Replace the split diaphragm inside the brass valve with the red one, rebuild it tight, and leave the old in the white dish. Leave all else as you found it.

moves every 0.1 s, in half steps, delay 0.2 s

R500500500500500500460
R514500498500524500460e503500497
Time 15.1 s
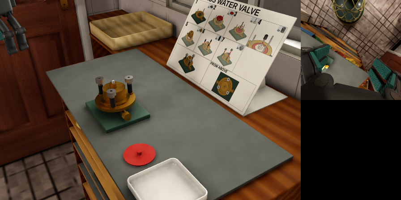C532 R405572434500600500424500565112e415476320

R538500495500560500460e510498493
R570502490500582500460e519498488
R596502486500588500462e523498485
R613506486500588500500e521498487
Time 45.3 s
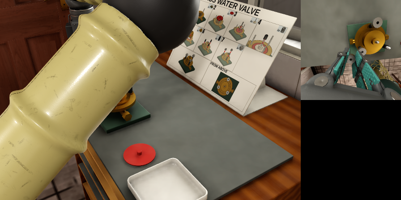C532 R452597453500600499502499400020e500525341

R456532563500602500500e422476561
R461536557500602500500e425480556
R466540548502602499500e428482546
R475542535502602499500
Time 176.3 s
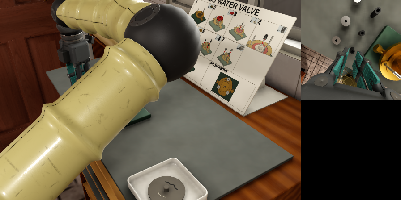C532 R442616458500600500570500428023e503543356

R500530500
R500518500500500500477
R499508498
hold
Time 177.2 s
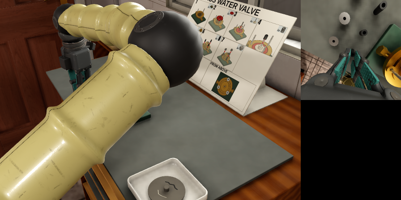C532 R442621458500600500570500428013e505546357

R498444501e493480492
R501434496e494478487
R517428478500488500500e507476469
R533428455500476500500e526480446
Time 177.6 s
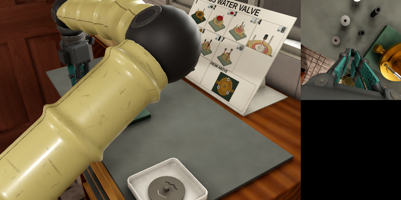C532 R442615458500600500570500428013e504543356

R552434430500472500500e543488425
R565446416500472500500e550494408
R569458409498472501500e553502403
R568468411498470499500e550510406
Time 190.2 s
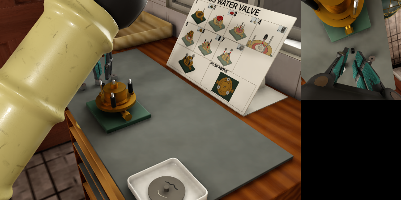C532 R457613472501600499400501509022e485523358

R498500501500498500500
hold
hold
hold
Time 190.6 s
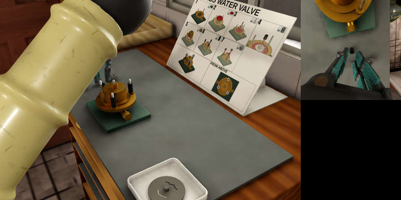C532 R456615472500600500400500500022e486526360

hold
R500514500
R502530501
R501530502
R500518500500500500478
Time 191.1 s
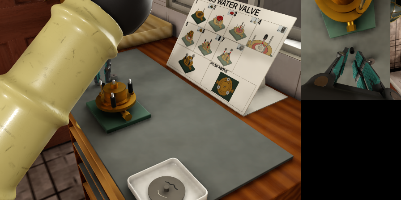C532 R456616472500600500400500500022e486526361

hold
hold
hold
hold
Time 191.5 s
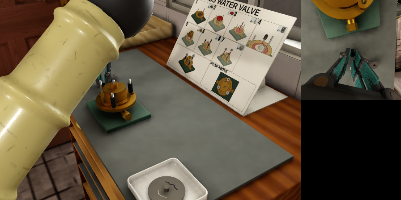C532 R457621472500600500400500500013e487528361

hold
R498492501
R499478498502496499500
R500444485502478499500e512486476
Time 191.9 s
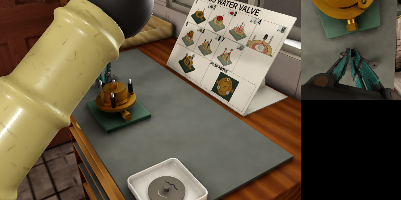C532 R457621472500600500400500500013e487528362

R501412468500458500500e521480458
R503402445498450501500e526474440
R501408427498448501500e530472426
R502426420500448500500e536478425
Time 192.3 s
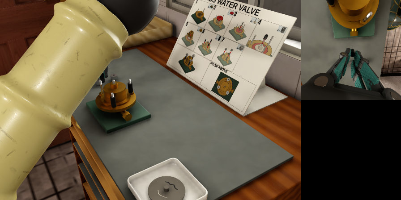C532 R457607468500600501402500479013e489524356

R502448422498448501500e538490432
R504476434498448499500e537504448
R502498449498452499500e533514463
R500510473498470501500
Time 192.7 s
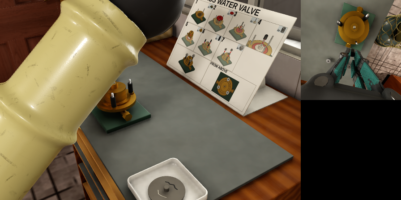C532 R457593451500600501418501443013e496520340

R500514492
R498510501498498501500
R498506501
hold
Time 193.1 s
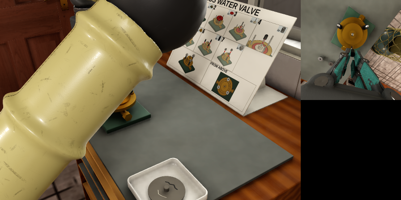C532 R457595446500600500429500429013e501522335

hold
R500500500
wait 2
R498504501
R498508501
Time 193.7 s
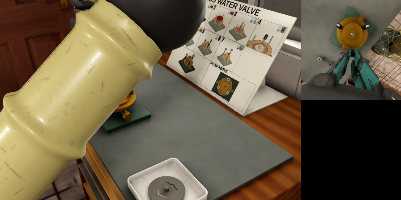C532 R457595446500600500429500429013e501522335

R498512501
R498512501
R498510501
R500508500
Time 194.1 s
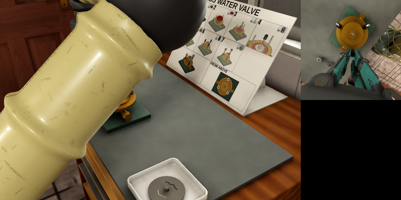C532 R457597446500600500429500429013e501523336

R500504500
hold
hold
R500518500
R500536500
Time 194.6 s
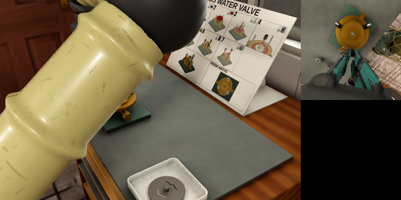C532 R457599446500600500429500429013e501523336

R500542500e510516507
R498532501e510516507
R498522501
R500512500500500500514
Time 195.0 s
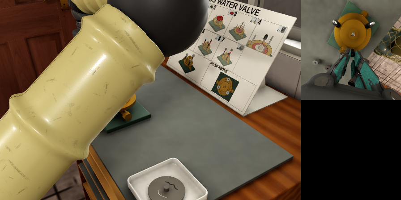C532 R457605446500600500430500429013e502525337

R500506500500500500510
hold
hold
hold
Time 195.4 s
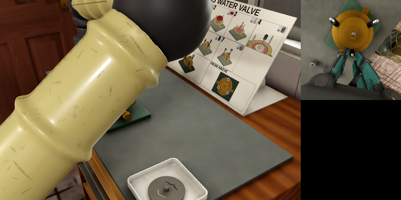C532 R457608446500600500429500429027e503526338

hold
R500488500
R498474501
R498460499
R498456507500494500500
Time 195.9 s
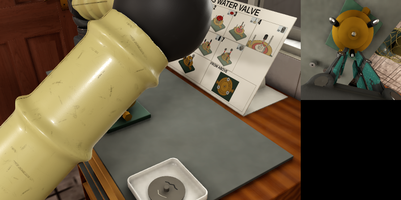C532 R457607446500600500429500429023e503526338

R492468544500466500500e490514536
R484490586500436500510e486542579
R477524613500420500500e477562607
R474548618499416498500e471572613
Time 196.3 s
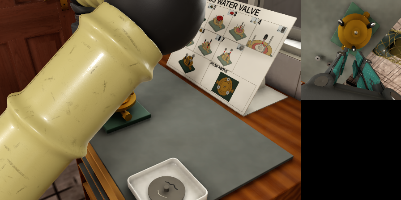C532 R457599450500600500437500422023e501525340

R480566602501418498500e477578599
R484576582502418499500e485576577
R490568551502416499500e496566551
R493550527502422499500e504550528
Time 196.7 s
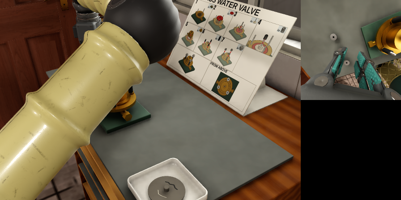C532 R452607473500600499493499400033e496540362

R497526511502452499500
hold
R500500500502498499500
hold
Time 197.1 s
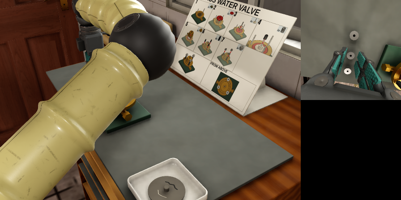C532 R451618481500600499543499410033e495550370

hold
hold
hold
R500514500
R502528499
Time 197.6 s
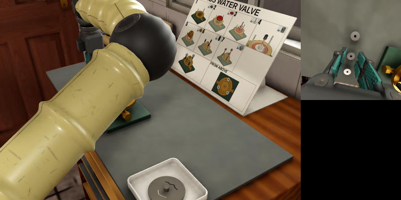C532 R450618481500600500544500410033e496550370

R502528499
R500518500500500500467
hold
hold
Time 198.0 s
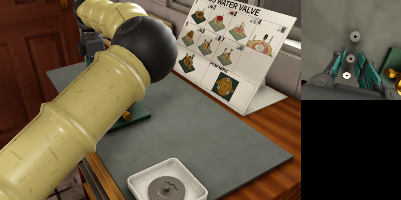C532 R451623481500600500544500410033e496552370

hold
hold
hold
R502472491500472500500e510500491
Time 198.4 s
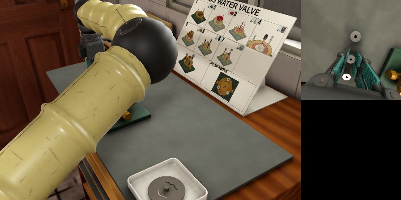C532 R451624481500600500544500410020e496552371

R506442477500444500500e517492478
R513416452500436500500e529478456
R516408427500434500500e540472436
R523414408500434500500e548472421
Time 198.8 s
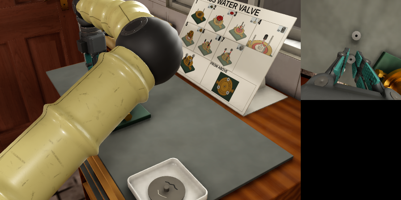C532 R452615478500600500566500425019e498551368

R525428401498434501500e550482416
R524448403496434501500e548494423
R520466413496436501500e545504433
R517486430498436501500e539514447
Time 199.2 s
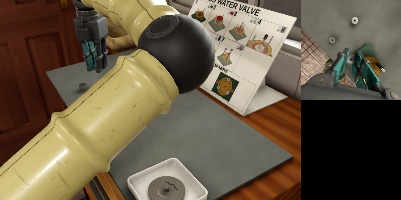C532 R457598458500600501594500465019e508546352

R514502448498438499500e531522464
R506512471498462499500
R502512491498486501500
R498510501
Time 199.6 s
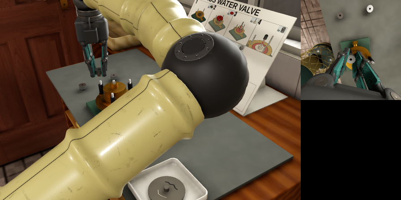C532 R460596444500600500599500510019e517549340

R498508501
hold
hold
hold
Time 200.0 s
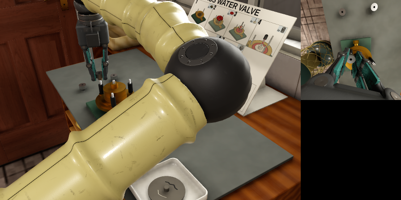C532 R460598444500600500599500513019e518550339

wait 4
R501502502
R499508502
R498514501
R498518501
R500516500
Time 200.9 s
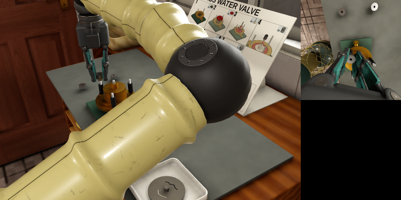C532 R460599444500600500599500513019e518550339

R500510500
R500504500
hold
hold
R500504500500544500500e497492497
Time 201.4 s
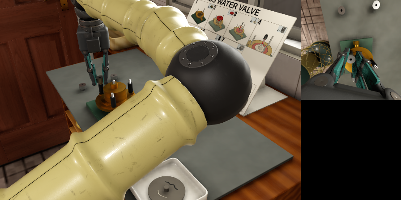C532 R460602444500600500599500513020e518551339

R500502500500588500500
R500502500500606500500e489466491
R500502500500608500500
R500502500500606500500e485464492
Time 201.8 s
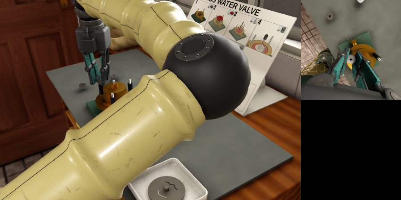C532 R460602444500600500596500471019e517548339

R500502500500606500500
R500502500500606500500e481464493
R500502500500606500500
R500502500500606500500e477460492
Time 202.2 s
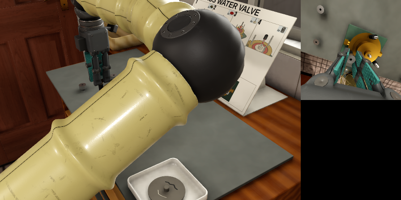C532 R460602444500600500546500411019e514540337

R500502500500608500500
R500502500500610500500e471456494
R498502501500612500500
R498502501500610500500e465452496
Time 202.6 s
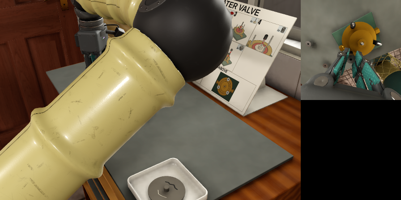C532 R460602444500600500468500405019e509531335

R498502501498610501500
R499500502498612501500e460452497
R498500501500612500500
R498500501500610500500e449450498
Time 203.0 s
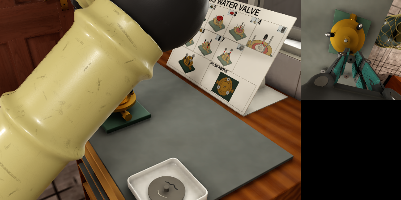C532 R460602444500600500408500461019e501521333

R498500501500610500500
R499500502500610500500e442450500
R499500502500610500500
R499500502501610502500e432452503
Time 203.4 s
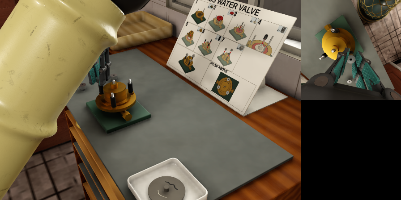C532 R460602444500600500409500542019e491510333

R499500502500612500500e429454506
R499500502500612500500
R499500502500610500500e417456510
R497500503500610500500
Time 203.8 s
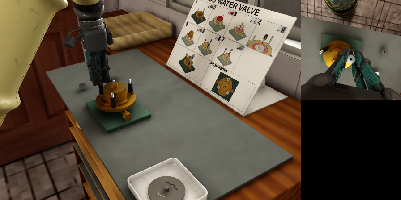C532 R460602444500600500470500595019e476500334

R497500503500610500514e411464516
R497500503500552500510
R501500502499464498500
R503500497499406498500e575530486
